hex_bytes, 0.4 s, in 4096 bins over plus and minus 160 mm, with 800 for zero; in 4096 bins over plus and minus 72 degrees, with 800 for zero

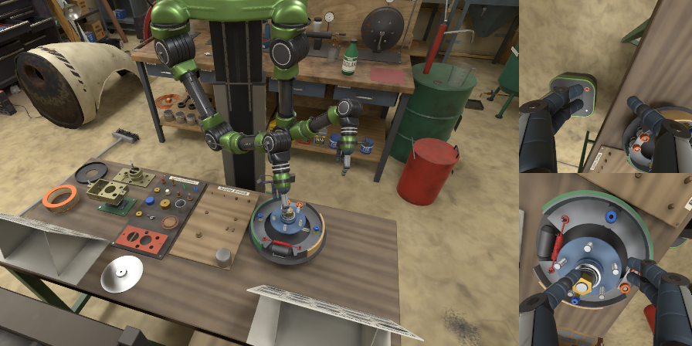R 66 837 740, 0 100 -1, -22 1 97, 64, tips 0 -44 146, 12 37 147, -12 37 147. L 329 830 933, -1 100 -1, -4 -1 -100, 61, tips 0 40 145, 12 -39 147, -12 -39 147. Base. Camera 998, -1 68 73, 100 1 0

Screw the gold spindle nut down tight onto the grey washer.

6D287C7FD80080080092B8008247F68008008008008008007FA7FC7FC800800800824800800800800800800800800800800800800
